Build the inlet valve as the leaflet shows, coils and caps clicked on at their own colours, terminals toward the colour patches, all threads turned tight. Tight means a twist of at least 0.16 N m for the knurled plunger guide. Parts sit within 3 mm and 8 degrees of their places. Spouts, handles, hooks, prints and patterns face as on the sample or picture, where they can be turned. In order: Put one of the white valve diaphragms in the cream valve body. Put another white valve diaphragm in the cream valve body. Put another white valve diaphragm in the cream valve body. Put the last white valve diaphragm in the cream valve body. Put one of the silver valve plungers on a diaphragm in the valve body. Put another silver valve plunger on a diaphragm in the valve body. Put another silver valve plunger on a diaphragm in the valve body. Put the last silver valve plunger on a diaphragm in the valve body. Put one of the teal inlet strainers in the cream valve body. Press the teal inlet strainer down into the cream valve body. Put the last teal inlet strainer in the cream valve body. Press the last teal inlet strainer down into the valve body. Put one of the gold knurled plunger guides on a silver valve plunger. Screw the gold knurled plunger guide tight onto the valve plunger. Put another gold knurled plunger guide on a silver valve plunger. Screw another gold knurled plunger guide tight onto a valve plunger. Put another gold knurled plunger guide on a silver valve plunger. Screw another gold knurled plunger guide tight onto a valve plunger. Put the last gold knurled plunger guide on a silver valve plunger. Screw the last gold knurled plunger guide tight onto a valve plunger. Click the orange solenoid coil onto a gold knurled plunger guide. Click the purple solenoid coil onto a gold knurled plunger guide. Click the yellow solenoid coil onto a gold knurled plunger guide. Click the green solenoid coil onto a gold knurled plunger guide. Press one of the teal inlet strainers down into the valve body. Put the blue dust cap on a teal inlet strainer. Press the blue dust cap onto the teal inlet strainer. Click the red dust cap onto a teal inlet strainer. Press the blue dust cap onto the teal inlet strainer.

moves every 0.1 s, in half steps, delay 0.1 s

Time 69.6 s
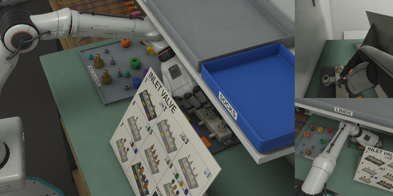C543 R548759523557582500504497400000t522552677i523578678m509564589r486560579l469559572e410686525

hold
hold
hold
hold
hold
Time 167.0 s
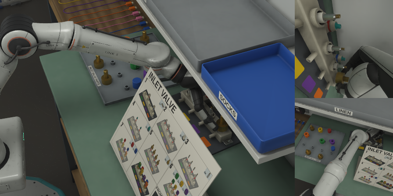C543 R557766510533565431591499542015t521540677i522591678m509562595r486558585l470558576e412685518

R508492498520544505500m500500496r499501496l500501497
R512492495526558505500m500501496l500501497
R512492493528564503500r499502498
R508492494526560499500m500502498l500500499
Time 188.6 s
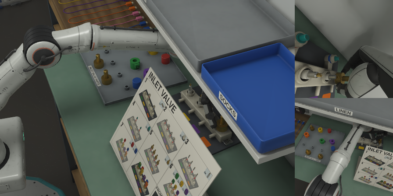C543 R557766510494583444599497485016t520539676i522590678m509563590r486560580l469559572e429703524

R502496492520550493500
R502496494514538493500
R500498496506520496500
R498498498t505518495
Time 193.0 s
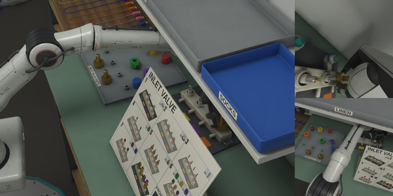C543 R557766510494583444599497485016t520540676i522590678m510564590r486560580l469559572e426699523

R504496492520550493500
R502496494514540493500
R500496496506520496500
R498498498502506498500
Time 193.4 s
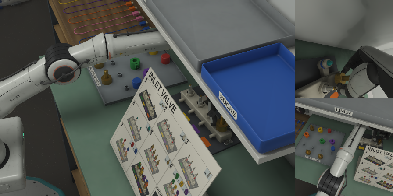C543 R557766510482590461589498454016t520540676i522590678m510564589r486561579l469559572e436715524

hold
Rt505519495
Rt503512497i501488497
Rt500503499i500497499
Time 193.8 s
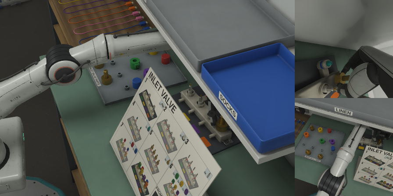C543 R557766510482590461588497453016t520540676i522590678m510564589r486561579l469559572e436716524

R498498500496496502500t499499500i500501500
R498498502490480504500t500499500i501501500
R496500504484464507500t500498500i500502500
R492498504480452505500t500498500i500502500
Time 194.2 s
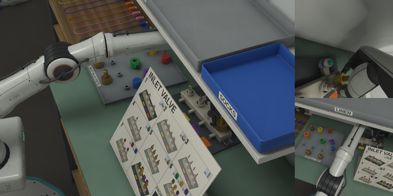C543 R558766510484588455593498463020t520537677i522593678m510564589r486561579l469559572e435714525

R492500504476446503500t500496500i500505500m500499504r500499502l500499502
R490500504474442501500t501496500m500498509r500495505l501497507
R488504505474440499500t501499500m500497511r500497508l501498505
R486504503472436497500i499501500m499500509r500499505l501498508
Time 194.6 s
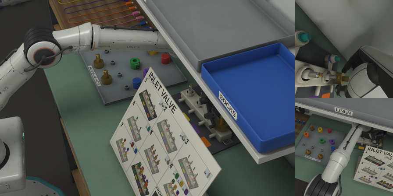C543 R557766510508575434600498509025t521533677i522598678m510561598r486557585l469557577e421694522

R486502501476444495500m499501507r500500503
R488502501482454495500m500500503r500500503l501499505
R492502498490472496500m500500503r500500503
R494502498r500500503l501500502
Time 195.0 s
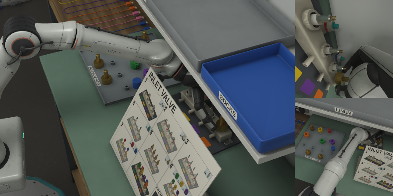C543 R557766510532564430591499541025t521534677i521599678m509561604r486557589l470555583e413686519

R498500498502498500500r500500503
Rr500500503
hold
Rt501502500i500498500
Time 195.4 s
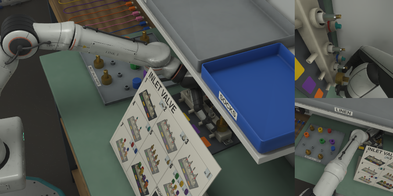C543 R557766510534564431590499543025t521534677i521599678m509561605r486557593l470555585e412685518

Rt501505500i500494500
hold
Rt500504500i500494500
Rt500499500i500494500
Ri500494500
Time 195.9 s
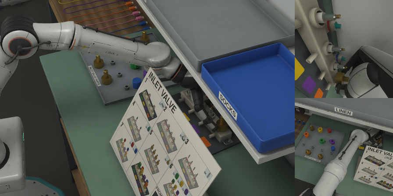C543 R557766510534564431590499543018t522538677i522593678m509561605r486557593l470555585e412685518

Rt500506499i500494498m500500499l500500499
Rt501515497i502488496m500500496r500501496l500500497
Rt501520495i503482494m500500495r500500496l501500496
Ri503482494m500500495r500500496l501501496
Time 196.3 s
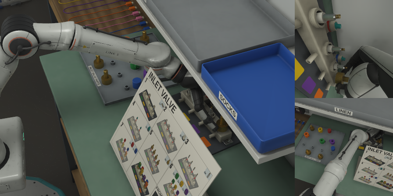C543 R557766510534564431590499543016t521539677i522591678m509562602r486558591l470555582e412685518

R496498500500498500500t502519495i503481494m500500495r500500496l501501496
R496498500500496500500m500500496r500500496l501501496
Rm500500496r500501496l500501497
R500496498506512502500m500500496r499501496l500501497
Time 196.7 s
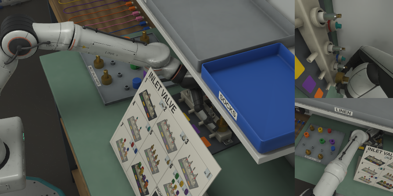C543 R557766510535564431590499544015t521539676i522590678m509562596r486557586l470557577e411685518

R506494498514532505500m500500496r499501496l500501497
R508494498520548505500m500500496r499501497l500501497
R510492496526560505500
R510492496528562503500m500501497r500502498l500501498
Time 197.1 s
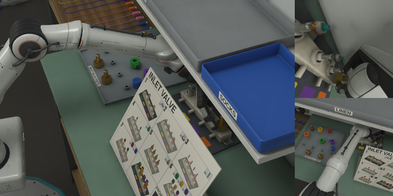C543 R557766510514573433598498518015t521539676i522590678m509562591r486559581l469558574e417690521

R508494494528560499500
R506494494526558495500
R504494492522554493500
R502496494518548493500
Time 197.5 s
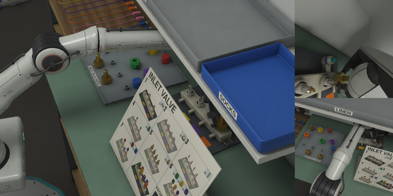C543 R557766510488586451596498473016t520539676i522590678m509563589r486560580l469559572e429704524

R500496494514536493500
hold
R498498500500504500500
R498498500
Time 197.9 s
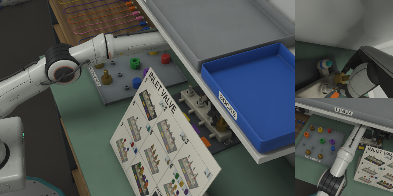C543 R557766509482591462588497453016t520539676i522590678m509563589r486560580l469559572e436715524

hold
R498498500
Rt503510498i501490498
R498498500500502500500t500501500i500499500
R498498500496494500500t500499500i500501500
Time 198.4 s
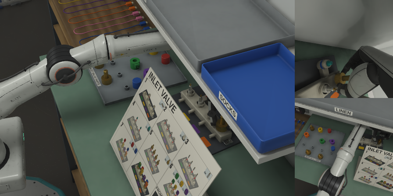C543 R557766509482590461588498453016t520539676i522590678m509563589r486560580l469559572e437716525

R496500502490476504500t500498500i500501500
R494500504484460507500t500498500i500502500
R494500506478450505500t500498500i500502500
R492500506476446503500t500496500i500505500m500498504r500498503l500499502
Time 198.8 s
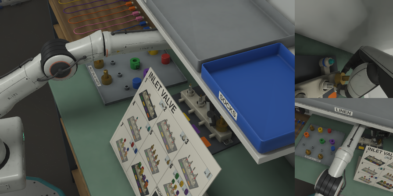C543 R557766510486586452595498468020t520536677i522593678m509563589r486560580l469559572e432709524

R490502504474442501500t501497500m500499508r500497509l501497508
R488502503472438499500t501499500m499501510r500498508l500499506
R486502503472438497500t501501500m499500509l501499503
R486502501478444495500m500500507r500500503l501500502
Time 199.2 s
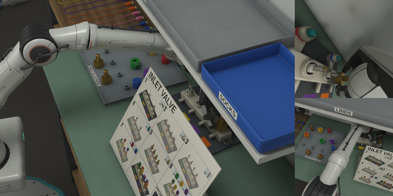C543 R557766510509574433599498511025t521533677i522598678m509562597r486557587l469557578e420693522

R488504499484456495500m500499505r500500503
R492502498492476496500m500500503r500500503l500500502
R496500498498492498500r500500503l500500502
R500500498m500501501r500500503l500500502
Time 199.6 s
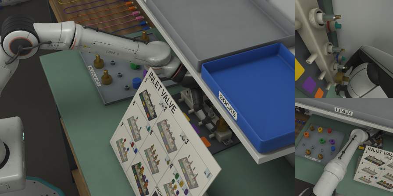C543 R556766510533563430591499542024t521534677i522599678m509561604r486557591l469557581e412685519

Rl500500502
Rt500503500i499496500l501499503
Rt500505500i499494500l501499502
Rt500505500i500493499
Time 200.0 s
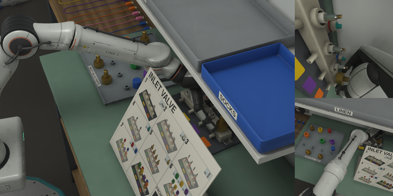C543 R557767510534563430590499543023t521535677i521598679m509562605r486557594l469556584e412685518

Rt501500500i500493499
Rt500499500i500494500
Rt501507499i501494499m500500499r500500499l500500499
Rt501515497i502488497m500500496r500500496l500500496
Rt501521495i503482494m500500495l501501496
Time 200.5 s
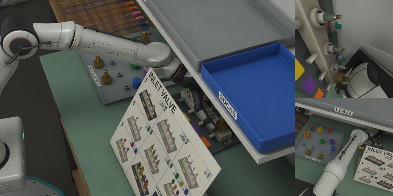C543 R557766510534564431590499543018t521537677i521591679m509562605r486557594l470556584e412685519

Rt501519495m500500495r500500496l501501496
R498498500500498500500t502520495i503481494m500500495r500500496l501501496
Rt502520495m500500496r500500496
R496498498500498500500m500500496r500501496l500501497
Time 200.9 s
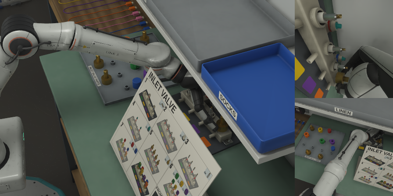C543 R557767510534564431590499543016t521539677i522590678m509562598r486557588l470557579e412685518

R498496498502500500500m500500496r500501496l500501497
R502496498508514502500m500500496r499501496l500501497
R506494498516534505500m500500496r499501496l500501497
R510492498522550505500
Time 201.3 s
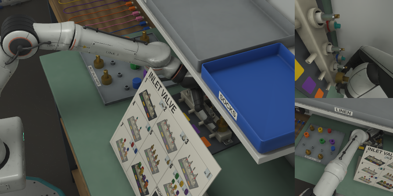C543 R557766510531566431592498540016t521539677i522591678m510562593r486558583l470558575e412686519

R510492496526560505500m500501497r500502498l500501498
R510492494528562503500
R508494494526560497500
R506494492526558495500m500501500r499502499
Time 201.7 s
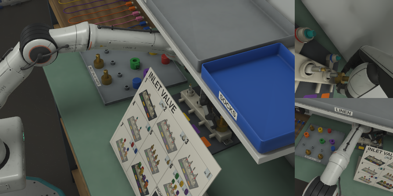C543 R557766510500580439600498498016t521539677i522590678m510563589r486560580l469559572e424697523

R504494492522552493500
R502496492518546493500
R500496496512532495500
R500498498504514498500
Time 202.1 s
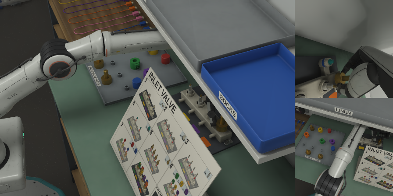C543 R557766510483589458591498459016t520540677i522590678m510564589r485561579l469560572e435712524

Rt505520495
R498498500
Rt505519495i502483495
Rt502509498i501492498
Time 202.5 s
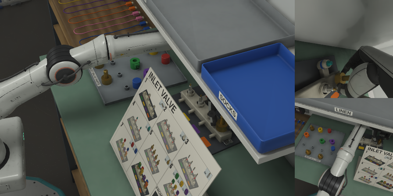C543 R557766510482590461588498453016t520540677i522590678m510564589r485561579l469560572e437716524

R498498500500502500500t499500500i501500500
R498498500496490502500t500499500i501501500
R496498502488472505500t500498500i500501500
R494498504480458505500t500498500i499502500
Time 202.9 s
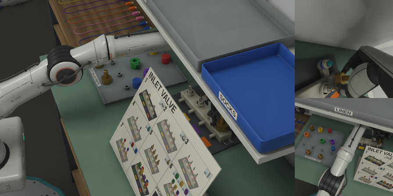C543 R557766510483589458591498458019t520537677i522592678m510564589r485561579l469560572e434712525

R494500506476448505500t500497500i500503500
R492502506476444505500t501496500i500505500m500498506r500499502l500499502
R490502504474440501500t501498500m500497510r500497509l501497508
R488502503472436497500m499498511r501498506l500498505
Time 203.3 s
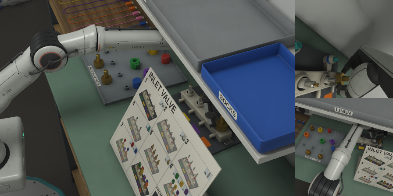C543 R557766510495580441599498490024t520534677i522596678m510563591r485561580l469559572e426701524

R486502503474438495500t501501500m499500509r501496506l501498508
R486504501480448495500m500500503r500497505l501499506
R488504499486462495500m500501503l501499505
R492502498494480496500i499500500m500501503r500500503
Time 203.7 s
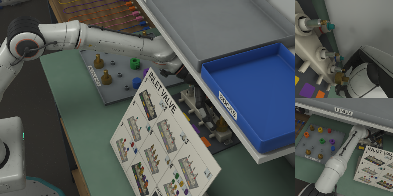C543 R557766510526566430594499534025t521534677i522599678m509561603r486556589l469556582e414687520

Rr500501502
Rr500501502
R500498498500500500500r500501502
hold
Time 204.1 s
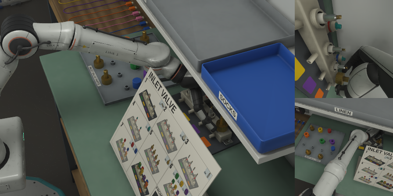C543 R556767510534564431590499543025t521534677i521599678m509562605r486556593l470555584e411685518

hold
Rt500505500i500495500
Rt500506500i500494500
Rt500506500i500493500
